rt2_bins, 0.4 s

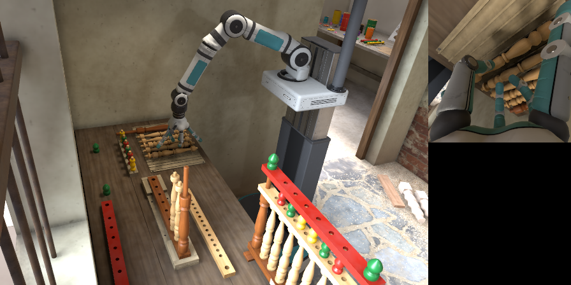R 605 -105 77, 0 -5 -100, 0 -100 5, 39, tips 0 -28 147, 111 -36 131, 16 22 146, -16 22 146, -110 -35 132. Base. Camera 1078 1321 1004, -37 -77 -52, -92 39 7

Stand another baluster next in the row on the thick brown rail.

0 128 127 94 128 127 128 191 128 128 128 128 128 128 128 128 128 128 128 128 128 128 128 128 128 128
